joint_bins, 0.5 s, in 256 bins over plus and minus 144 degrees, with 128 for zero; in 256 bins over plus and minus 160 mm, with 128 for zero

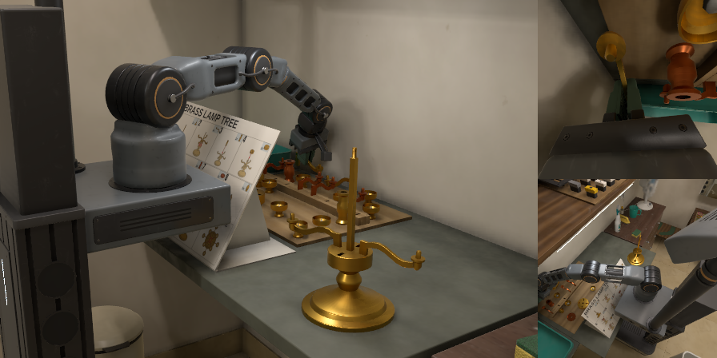R joints -23 80 39 30 44 -89, 671 331 68, 18 46 -87, -98 -1 -20, 6. Torso joints 575. Base. Camera -419 -1150 533, 53 80 -28, 84 -55 1

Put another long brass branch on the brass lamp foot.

136 112 149 129 125 125 0 128 128 128 128
